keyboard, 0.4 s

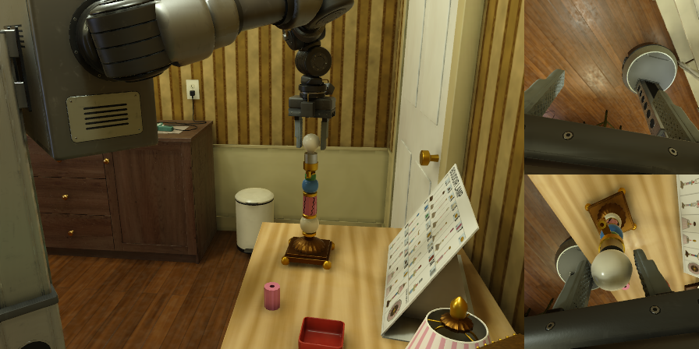R 123 281 1131, 0 100 0, 92 0 -39, 54. L -406 91 1421, 0 100 0, 59 0 -81, 110. Base. Camera 1364, 0 31 95, 100 1 0

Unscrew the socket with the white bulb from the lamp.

R> s1 e47
